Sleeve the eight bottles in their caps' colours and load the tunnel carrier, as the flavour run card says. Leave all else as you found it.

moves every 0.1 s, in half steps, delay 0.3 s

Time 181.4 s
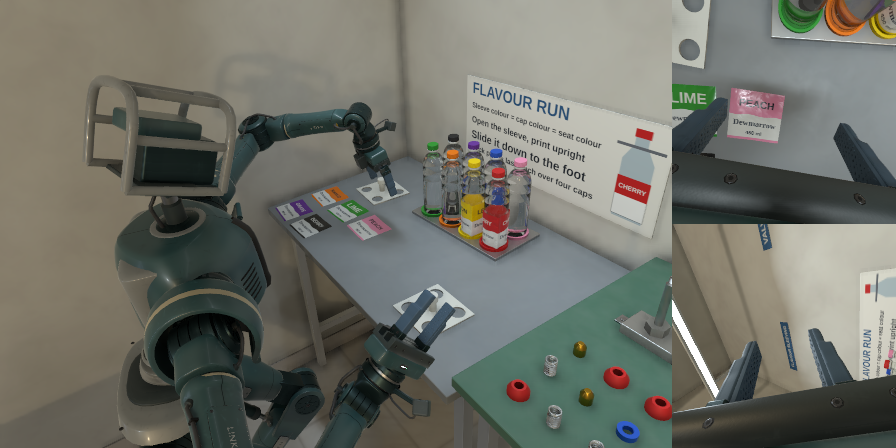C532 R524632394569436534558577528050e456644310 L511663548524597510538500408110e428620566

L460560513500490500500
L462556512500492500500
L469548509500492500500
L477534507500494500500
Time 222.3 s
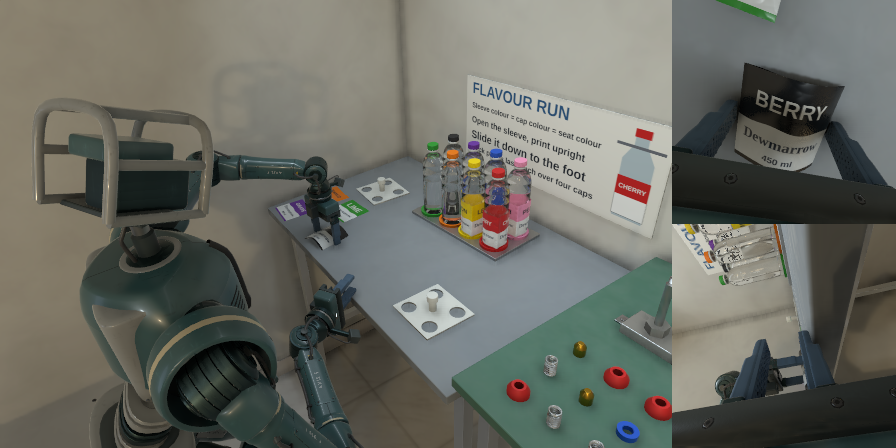C532 R485691483552500586500600500031e476701364 L469698543501600500562500422093e395631542

Re498496498 L541506434498482498500e545494488
L539506434498480498500
L537506433498480498500
L537506433498482498500
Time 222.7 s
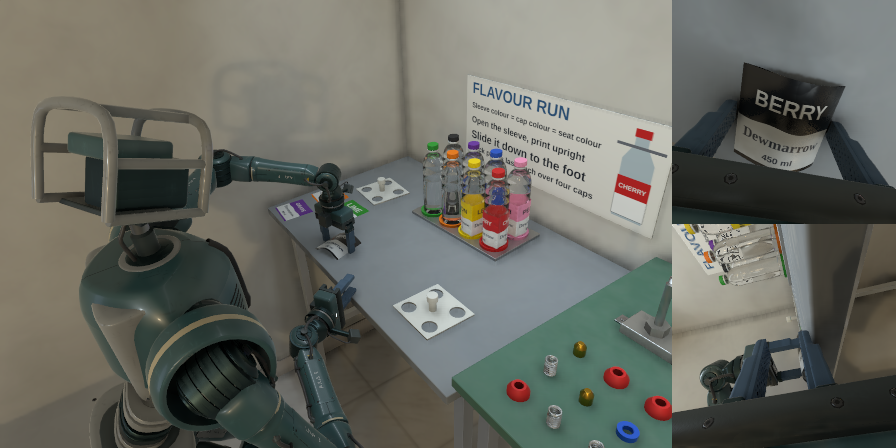C532 R485691483551500586500600500030e476700363 L478698530501600500572499431093e405630540

L535506433498484498500
L534506431498486498496
L532506432498488498500
L528506431498490498500
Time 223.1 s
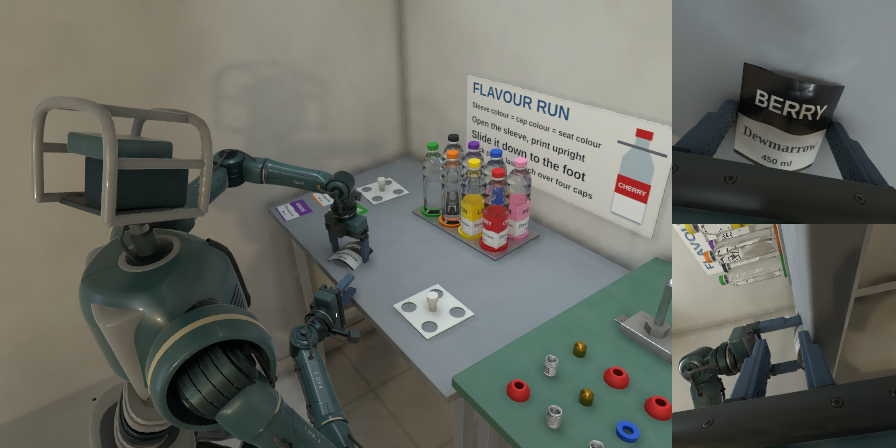C532 R485691483551500586500600500030e476701363 L486698516501600500581499441093e415630537

L516506433498492498500
L506506433498494498500
L493506438e518494488
L482506443e509496494
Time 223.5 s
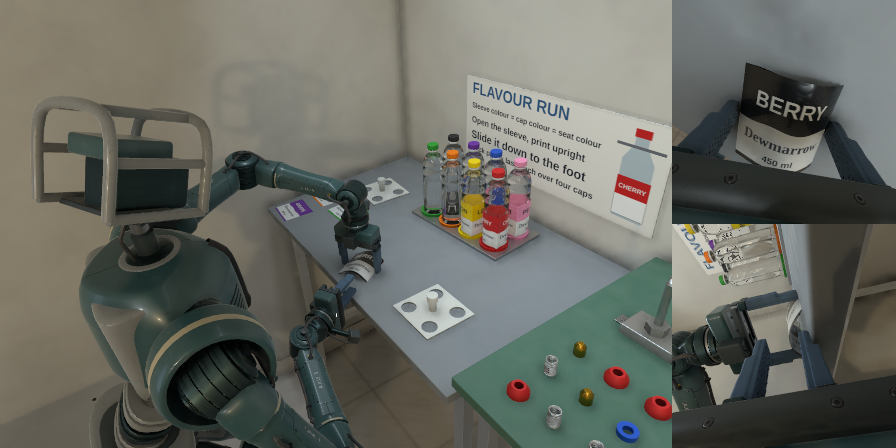C532 R485691483551500586500600500030e476701363 L492698502501600500585499447089e424631532

L475506448e503498497
L474506454
L476504462
L479504468498498500500
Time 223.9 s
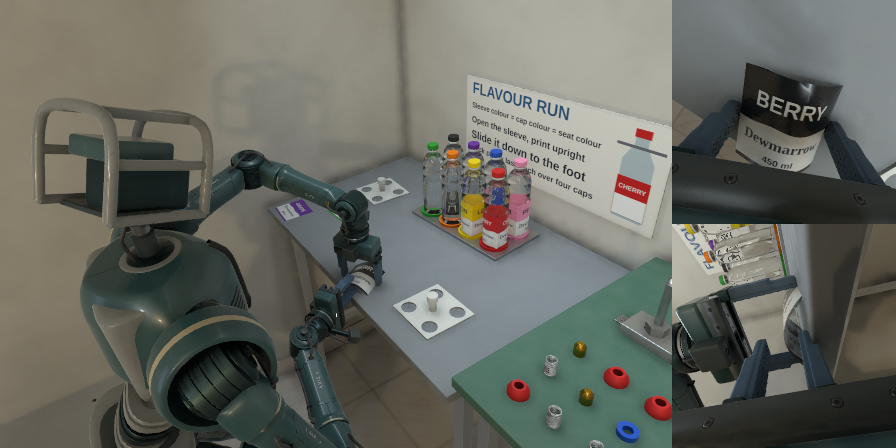C532 R485691483551500586500600500030e476701364 L489698491501600500585499448089e427629530

L485504479
L491504486
hold
L495504497
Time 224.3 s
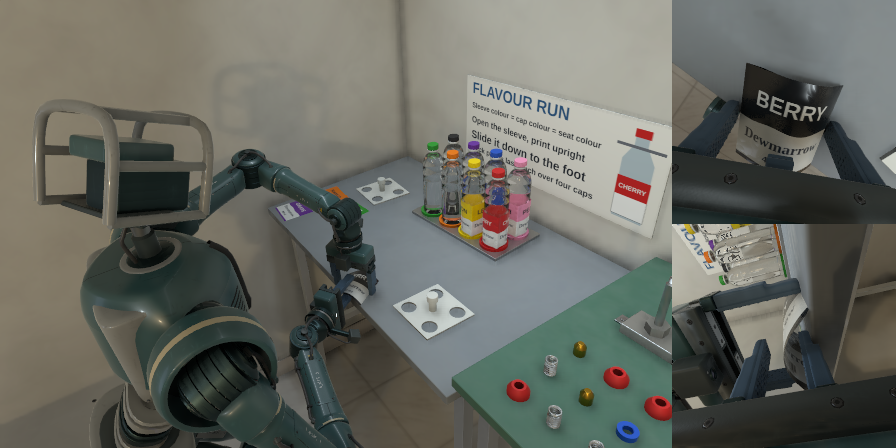C532 R485691483551500586500600500030e476701364 L485698484501600500585499448089e427629530

hold
hold
R503504497498500500477
L498504500498498500521
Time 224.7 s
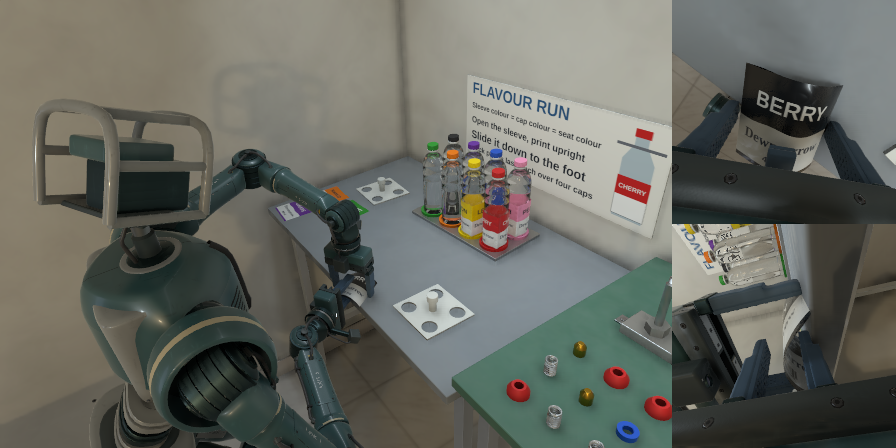C532 R485691483551500586500600500030e476701364 L485698483501600500585499448089e427629529

R504502499500500502500
hold
R500500500500500500500
hold
